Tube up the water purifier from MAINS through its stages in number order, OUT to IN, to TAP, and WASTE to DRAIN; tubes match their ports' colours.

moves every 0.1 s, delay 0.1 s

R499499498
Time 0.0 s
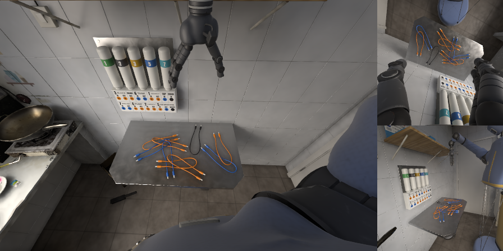C549 R505566364499600500405499470152t500408677i515590678m485590678e612465340 E482549

R499501498
R499505498e503509501
R499512498e503516500
R499518498e503522500
R499522499e502524501
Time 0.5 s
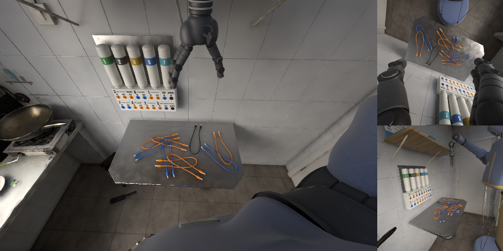C549 R505567364499600499405499470152t500408677i515590678m485590678e612464340 E482549

R499525499e502526503
R499523498e503525502
R499520497e503524501
R499519498e503523500
R499520498e503524500
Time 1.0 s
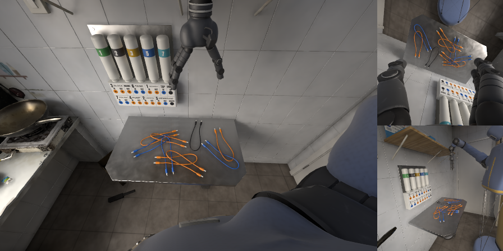C549 R505568364499600499405499470152t500408677i515590678m485590678e612464341 E482549

R499520498e503524500
R499519498e503523501
R499519499e502523501
R499519499e502523501
R499520498e503524501
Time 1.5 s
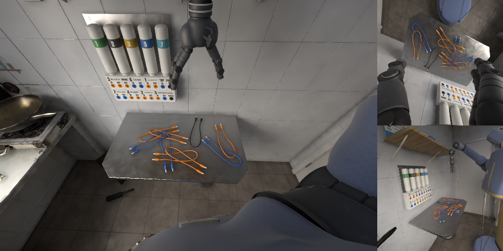C549 R505568364499600499405499470152t500408677i515590678m485590678e612464341 E482549

R499518498e503523500
R499518498e503523500
R499516498e502522499
R499512498e503520498
R499506498
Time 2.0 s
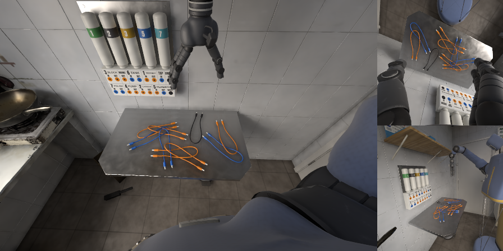C549 R505567364499600499405499470152t500408677i515590678m485590678e612464341 E482549

hold
hold
hold
hold
hold
B500504497
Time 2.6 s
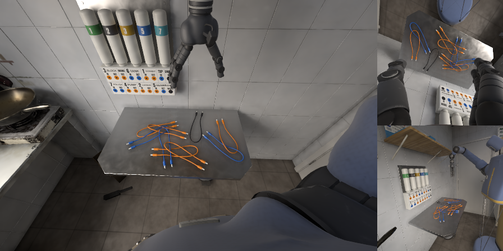C549 R505566364499600499405499470152t500408677i515590678m485590678e612465340 E482549

B499512489
B499524479
B499535470
B499545462
B499553455
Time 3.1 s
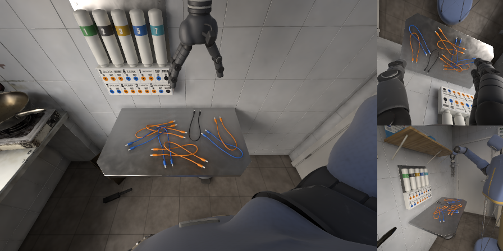C549 R504566363499600499405499470152t500408677i515590678m485590678e610464340 E482549

B500559449
B500564445
B500566443
B500568442
B500566444
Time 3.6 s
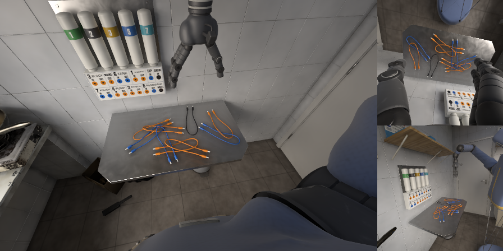C549 R505566364499600499405499470152t500408677i515590678m485590678e611465340 E482549

B499562446
B499555452
R502499500 B499548459
B499539467
B499529475
